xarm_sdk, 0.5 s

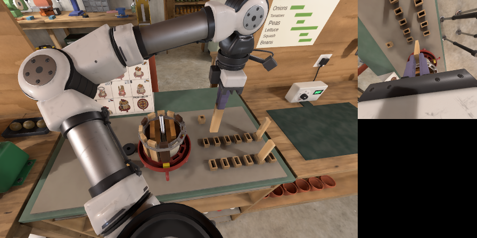R 574 -182 1180, 1 -1 -100, -99 11 -1, 11. Base. Camera 250 -11 1468, 69 -10 -72, -14 -99 0
arm.set_servo_cartesian([574.4, -181.7, 1179.8, -179.6, -0.3, -96.5])
arm.set_gripper_position(84)
base.move(0.0, 0.0, 0.0)

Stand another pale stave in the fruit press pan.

arm.set_servo_cartesian([551.7, -87.2, 1204.3, -179.9, 0.1, -62.1])
arm.set_gripper_position(0)
base.move(0.1, 0.0, 0.0)
